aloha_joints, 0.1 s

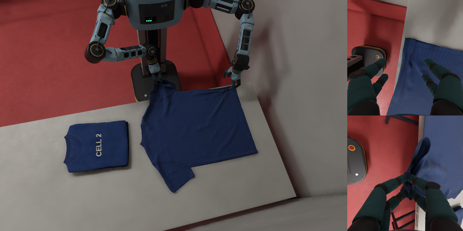R joints 83 32 -118 132 34 -72 113, 361 -45 56, 45 15 -88, 89 0 45, 0, tips 18 -2 130, 19 10 132, -19 14 130, -19 -1 130. L joints 86 69 -100 92 -92 77 34, 476 391 94, -1 0 -100, 98 17 -1, 75, tips 19 46 131, 19 -45 131, -19 -45 131, -19 45 131. Torso joints 713. Base. Camera 1115 -187 1362, -36 13 -93, 22 97 5
[1.498, 1.204, -1.740, 1.608, -1.604, 1.340, 0.585, 0.67, 0.019, 0.046, 0.131, 0.019, -0.045, 0.131, -0.019, -0.045, 0.131, -0.019, 0.045, 0.131, 1.453, 0.559, -2.055, 2.305, 0.592, -1.265, 1.970, 0.00, 0.018, -0.002, 0.130, 0.019, 0.010, 0.132, -0.019, 0.014, 0.130, -0.019, -0.001, 0.130, 0.713, 0.000, 0.000, 0.000]

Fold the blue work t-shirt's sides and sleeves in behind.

[1.421, 1.222, -1.769, 1.527, -1.608, 1.229, 0.334, 0.67, 0.019, 0.046, 0.131, 0.019, -0.045, 0.131, -0.019, -0.046, 0.131, -0.019, 0.045, 0.131, 1.452, 0.559, -2.055, 2.305, 0.592, -1.265, 1.970, 0.00, 0.019, 0.022, 0.114, 0.019, -0.029, 0.104, -0.019, -0.019, 0.109, -0.019, 0.031, 0.105, 0.713, 0.000, 0.000, 0.000]
